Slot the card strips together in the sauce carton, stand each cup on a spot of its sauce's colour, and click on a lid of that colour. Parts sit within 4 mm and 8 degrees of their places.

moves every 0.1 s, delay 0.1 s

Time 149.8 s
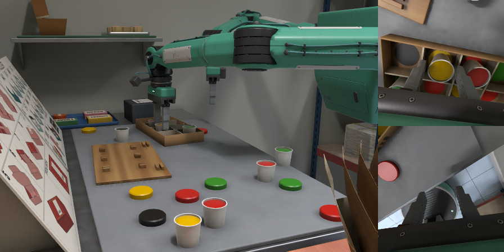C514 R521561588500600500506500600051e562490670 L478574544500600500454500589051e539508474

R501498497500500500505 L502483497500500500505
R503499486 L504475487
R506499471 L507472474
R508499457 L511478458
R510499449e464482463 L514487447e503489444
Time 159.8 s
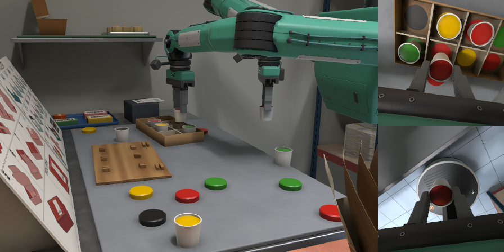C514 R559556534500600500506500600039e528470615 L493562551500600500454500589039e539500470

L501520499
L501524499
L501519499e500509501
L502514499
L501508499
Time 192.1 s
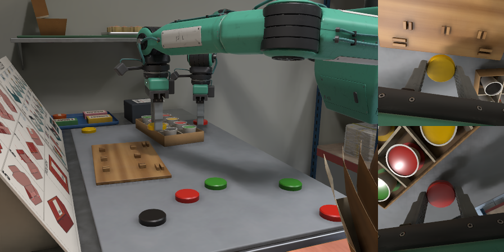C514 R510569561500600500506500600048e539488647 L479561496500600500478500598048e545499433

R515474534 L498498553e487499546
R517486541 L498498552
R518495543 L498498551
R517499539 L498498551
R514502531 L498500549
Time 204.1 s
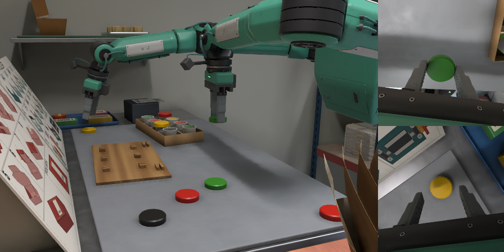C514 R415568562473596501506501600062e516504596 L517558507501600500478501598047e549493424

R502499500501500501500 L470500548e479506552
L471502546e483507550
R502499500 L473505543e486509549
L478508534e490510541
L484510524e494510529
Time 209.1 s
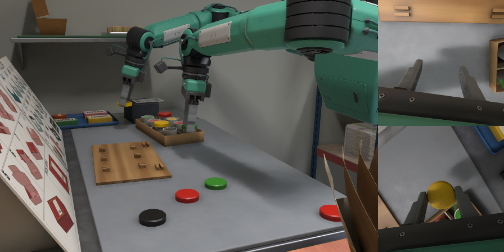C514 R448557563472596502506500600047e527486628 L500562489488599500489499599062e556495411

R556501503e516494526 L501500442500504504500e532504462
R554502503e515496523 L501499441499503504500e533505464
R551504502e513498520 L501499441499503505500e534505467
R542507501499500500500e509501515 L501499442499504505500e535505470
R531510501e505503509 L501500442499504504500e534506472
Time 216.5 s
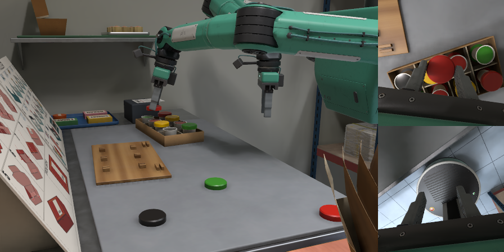C514 R559561534500600500506500600053e527473614 L471560553473596501504501600047e540500479

L497507514
hold
hold
hold
hold
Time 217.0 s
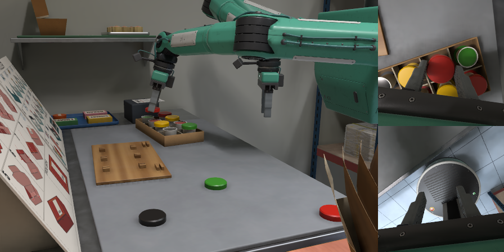C514 R559561534500600500506500600053e527473614 L469562559472596501504500600047e541502484

hold
hold
L502498498
hold
hold
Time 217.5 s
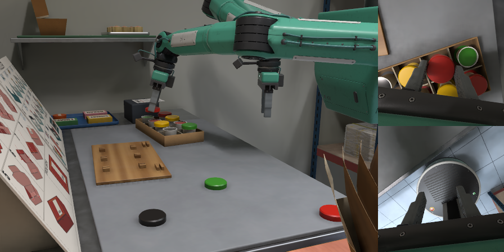C514 R559561534500600500506500600053e527473614 L470562559472596501504500600047e541502484

hold
L504507499
L507514498
L506516498
L503513499
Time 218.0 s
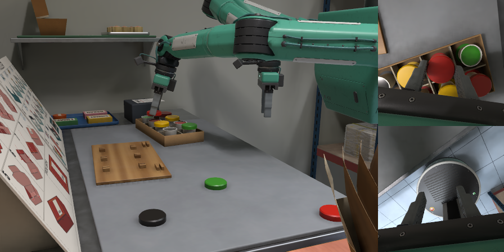C514 R559561534500600500506500600053e527473614 L471567558472596501504500600047e540504482

L502510500
L501506500
L501505499
L501505499
L501507499e501502503
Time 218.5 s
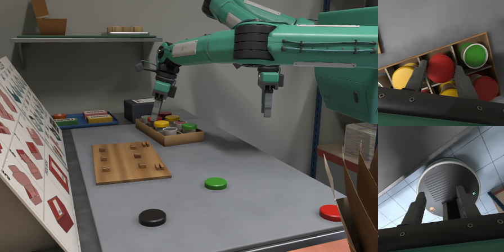C514 R559561534500600500506500600053e527473614 L471571558472596501504500600047e540507483

L501510499
L501511499
hold
hold
hold
L501504499
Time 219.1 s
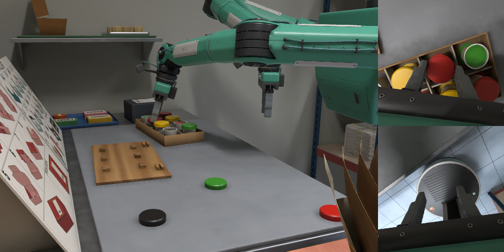C514 R559561534500600500506500600053e527473615 L471571558471596501504500600047e541506483

L500500500500500499510
L500499500500500499506
R502498499 L501496500
L502489499
L502483496500500500509
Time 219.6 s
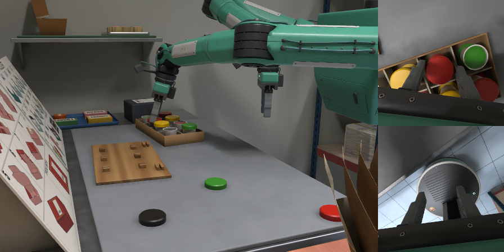C514 R559560534500600500506500600053e527473615 L471570559473596501504500600053e541506483

L502478484
L504478470500500499500
L505483455501500498500e497489453
L506491447501500497500e498491450
L507497442500500497500
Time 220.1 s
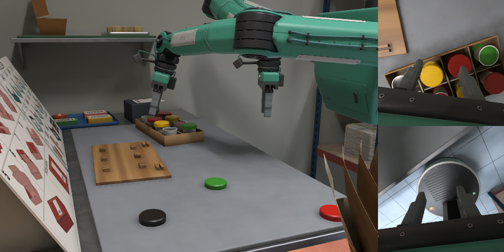C514 R559560534500600500506500600053e527473614 L472562542475597501504500600062e539499465

L508500443499500497500
L507499443500500497500
R500499498500500500509 L507499443500500496500e509499453
R495500487 L507499442500500496500e511498455
R489500474 L507499442500500497500e513499456
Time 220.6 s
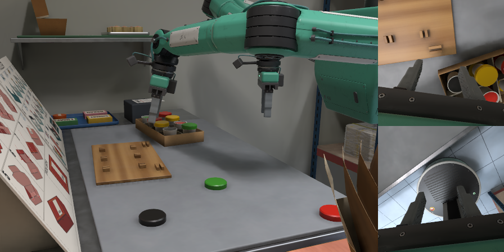C514 R559560534500600499506501600062e527473614 L475562515480598501504500600062e542499443

R483500462 L506500442500500497500e514500459
R480500455 L506500442500500497500
R478501452 L507499443499500497500
R477501451e494506458 L507499443499500497500
R477500451e496506459 L507499444500500496500
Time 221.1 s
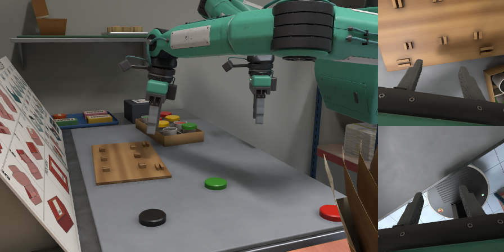C514 R548561512500600500506500600062e523475598 L477562485484599501504500600062e550498420

R477500451e497509459 L507499443500499496500
R478500451e498512459 L507499443500499497500
R478500452e500511460 L506499444499500497500
R477500452 L507499444499500497500
R476500452 L507499444499500497500
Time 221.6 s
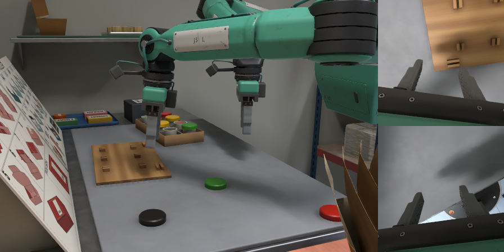C514 R535561484501600500506500600062e522480572 L480562453491600501504500600062e563500401

R477500452 L507499444500500497500e518502480
R477500452500500501500 L506499444500500497500e516502483
R477500452 L506499444500500497500e515503485
R477501453 L507501445499500497500e514503487
R478505455 L507505447499500497500e513504489
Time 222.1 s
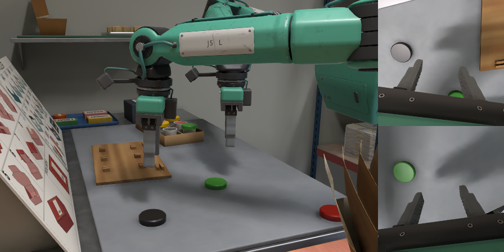C514 R523562461501600501506499600062e525486554 L482562426496600501504499600062e571500392

R480509459 L506509451
R485514469 L505516463500500498500
R490515479 L503518477499500498500
R494510491 L502512491
L501503498
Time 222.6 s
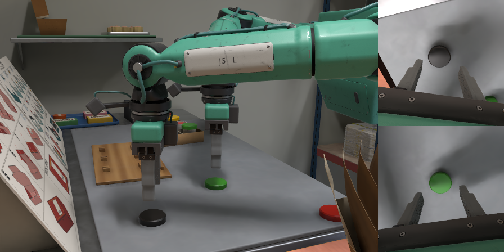C514 R515569443501600500506500600062e532497534 L484570406500600500504500600062e575504387

R500499502
hold
hold
hold
L500498502
R500499502 L500498503
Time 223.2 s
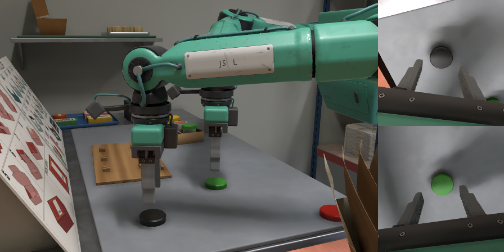C514 R514569444500600500506500600062e532497534 L484570405500600500504500600062e576505387

hold
L501499502
hold
hold
R503509502 L501509500
R504520502 L501520500
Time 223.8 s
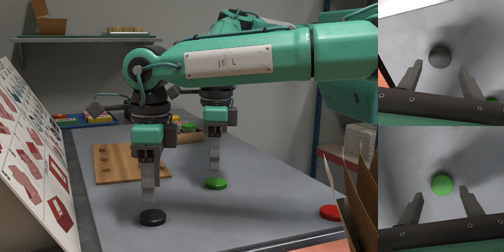C514 R514569444500600500506500600062e532497534 L484570406500600500504500600062e575505387

R503525502 L501524500
R502521501 L500520500
R502514501 L501514501e495506503
R502509501 L501509501e496503503
R501504501 L501503501
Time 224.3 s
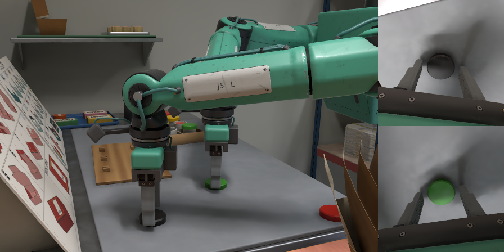C514 R515580444500600500506500600062e532504533 L484581406500600500504500600062e575509388

hold
hold
R501499501500499500475 L501499501500500500476
hold
hold
